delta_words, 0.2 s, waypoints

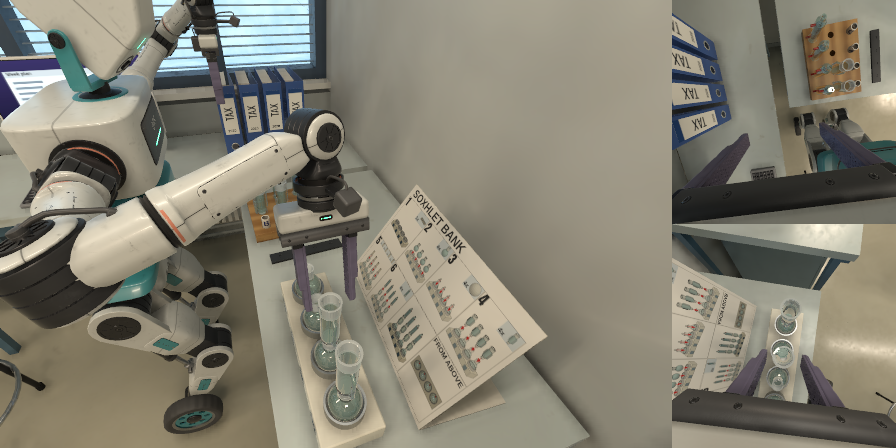R -3 416 321, 8 97 -23, -95 1 -31, 62. L -368 319 1041, 0 100 0, 32 0 -95, 128. Base. Camera 672, 1 63 77, 100 -2 0

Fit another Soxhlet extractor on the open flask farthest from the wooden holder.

R left 12 up 18 away 25 tipnear 1 ccw 5 L right 0 B500500500
